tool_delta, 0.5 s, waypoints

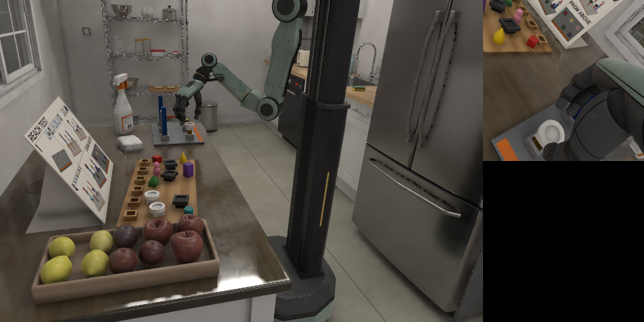R -213 433 1511, -2 100 -5, -72 -4 -69, 54, tips 20 19 149, 31 91 150, 8 92 150, -14 50 71. Base. Camera 1462, 2 39 92, 100 -4 0

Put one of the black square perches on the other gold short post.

R563565458500501472519t500491500i500510500m500510500r500499508 B500500500
